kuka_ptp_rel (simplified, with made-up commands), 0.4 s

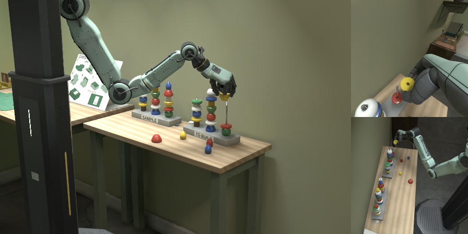R joints 54 21 106 5 -83 34, 506 -477 246, 43 10 -90, 22 -97 0, 28, tips 19 23 149, 20 86 150, 8 54 76, -13 52 68. Torso joints 677. Camera -1237 -1545 738, 76 59 -28, 61 -79 0

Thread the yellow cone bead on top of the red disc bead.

PTP_REL {A1 -2.62, A2 1.15, A3 -2.15, A4 -1.83, A5 1.13, A6 2.04}
GRIP(13.3)
